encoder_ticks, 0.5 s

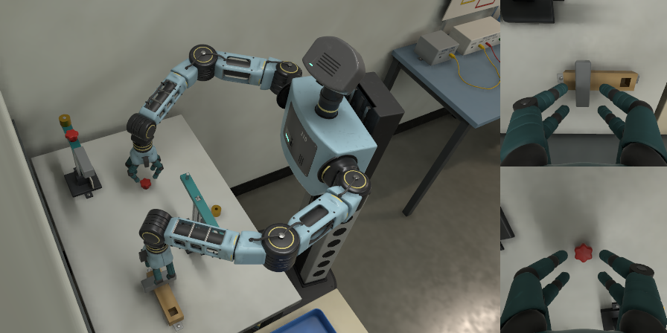R joints 94 32 -107 75 97 -76 -139, 558 -177 876, 0 0 -100, -100 -2 0, 43, tips 19 -30 131, 19 30 131, -19 30 131, -19 -30 131. L joints 89 30 -93 63 -89 86 135, 593 203 911, 0 0 -100, -19 98 0, 43, tips 19 30 131, 19 -30 131, -19 -30 131, -19 30 131. Torso joints 670. Base. Camera 698 829 2125, -30 -58 -76, -94 33 12
3115,2408,830,2906,3153,1182,472,43,19,-30,131,19,30,131,-19,30,131,-19,-30,131,3062,2386,986,2770,1033,3030,3583,43,19,30,131,19,-30,131,-19,-30,131,-19,30,131,670,0,0,2048

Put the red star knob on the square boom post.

3052,2388,822,2867,3123,1233,471,43,19,-30,131,19,30,132,-19,30,131,-19,-30,131,3062,2387,986,2771,1033,3030,3583,43,19,29,131,19,-30,131,-19,-30,131,-19,30,131,670,0,0,2048
